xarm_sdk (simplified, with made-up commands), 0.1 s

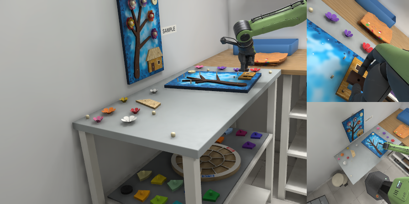R 260 -475 47, 0 -2 -100, -19 -98 2, 10, tips 18 29 107, 18 63 109, 7 45 63, -10 42 56. Base. Camera 233 883 379, 32 -89 -32, -95 -30 -10
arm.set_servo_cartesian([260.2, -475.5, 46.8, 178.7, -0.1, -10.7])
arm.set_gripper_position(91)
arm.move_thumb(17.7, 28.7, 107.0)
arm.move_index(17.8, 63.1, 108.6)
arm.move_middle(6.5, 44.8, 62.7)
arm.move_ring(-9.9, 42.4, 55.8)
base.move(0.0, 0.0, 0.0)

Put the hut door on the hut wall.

arm.set_servo_cartesian([260.9, -475.0, 46.7, 178.7, 0.0, -10.7])
arm.set_gripper_position(0)
arm.move_thumb(17.6, 37.6, 102.9)
arm.move_index(19.7, 52.5, 103.5)
base.move(0.0, 0.0, -1.9)
